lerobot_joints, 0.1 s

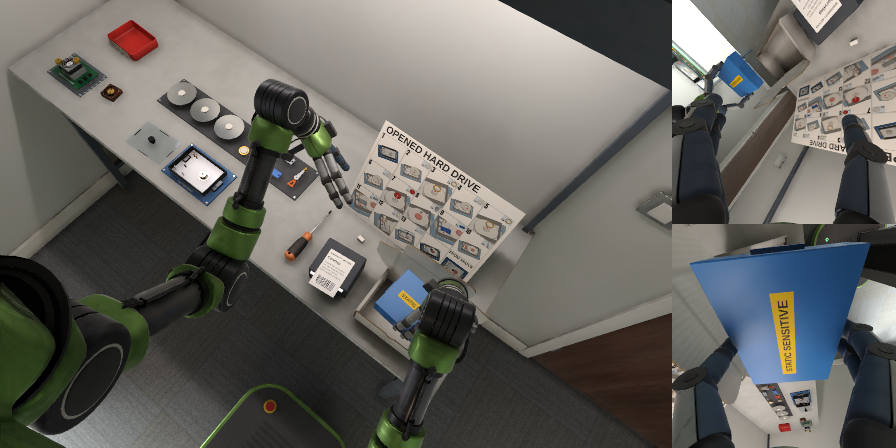R joints -18 8 115 -7 -86 -154, 520 -70 1117, -4 17 -98, -99 11 6, 105, tips 0 -59 146, 12 63 147, -12 63 147. L joints 14 27 100 19 -103 -132, 611 222 1218, -3 -69 -72, 72 49 -50, 126, tips 0 76 145, 12 -74 147, -12 -74 147. Torso joints 813. Base. Camera 205 -35 2034, 35 23 -91, 62 -78 5
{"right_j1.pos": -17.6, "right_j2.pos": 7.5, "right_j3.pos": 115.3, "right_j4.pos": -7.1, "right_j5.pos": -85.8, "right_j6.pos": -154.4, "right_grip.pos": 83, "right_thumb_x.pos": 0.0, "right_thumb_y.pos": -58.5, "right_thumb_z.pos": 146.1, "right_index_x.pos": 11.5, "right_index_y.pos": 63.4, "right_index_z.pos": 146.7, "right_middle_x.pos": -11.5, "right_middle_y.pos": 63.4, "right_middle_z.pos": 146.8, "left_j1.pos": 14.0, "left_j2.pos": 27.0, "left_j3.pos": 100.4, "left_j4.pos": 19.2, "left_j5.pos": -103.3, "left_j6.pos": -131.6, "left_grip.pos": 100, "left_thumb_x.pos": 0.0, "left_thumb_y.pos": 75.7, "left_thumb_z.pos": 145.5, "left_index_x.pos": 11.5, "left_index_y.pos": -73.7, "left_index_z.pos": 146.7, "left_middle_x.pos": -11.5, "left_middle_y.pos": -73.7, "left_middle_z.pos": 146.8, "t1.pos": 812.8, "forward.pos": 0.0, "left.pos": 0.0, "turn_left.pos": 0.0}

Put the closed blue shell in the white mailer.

{"right_j1.pos": -17.8, "right_j2.pos": 2.9, "right_j3.pos": 106.5, "right_j4.pos": -3.5, "right_j5.pos": -71.1, "right_j6.pos": -157.0, "right_grip.pos": 72, "right_thumb_x.pos": 0.0, "right_thumb_y.pos": -25.0, "right_thumb_z.pos": 145.8, "right_index_x.pos": 11.5, "right_index_y.pos": 32.2, "right_index_z.pos": 148.5, "right_middle_x.pos": -11.5, "right_middle_y.pos": 32.2, "right_middle_z.pos": 148.5, "left_j1.pos": 14.0, "left_j2.pos": 27.0, "left_j3.pos": 100.3, "left_j4.pos": 19.2, "left_j5.pos": -103.3, "left_j6.pos": -131.6, "left_grip.pos": 100, "left_thumb_x.pos": 0.0, "left_thumb_y.pos": 75.6, "left_thumb_z.pos": 145.5, "left_index_x.pos": 11.5, "left_index_y.pos": -73.7, "left_index_z.pos": 146.8, "left_middle_x.pos": -11.5, "left_middle_y.pos": -73.6, "left_middle_z.pos": 146.8, "t1.pos": 813.0, "forward.pos": -0.1, "left.pos": -0.1, "turn_left.pos": 0.0}
